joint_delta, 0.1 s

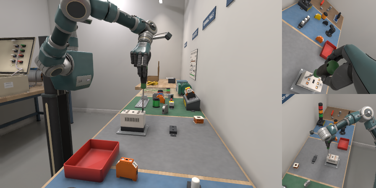R joints 133 19 -123 91 108 -108 139, 517 -121 260, -5 -2 -100, 8 -100 2, 24, tips 15 27 124, 23 67 125, 6 65 125, -11 43 56, -22 42 50. Torso joints 598. Base. Camera 713 -770 302, -30 94 -19, 95 30 0

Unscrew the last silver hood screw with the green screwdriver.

R518540510581426566389485t503524492i498485495m500493498r500500500l500500500 B500500500
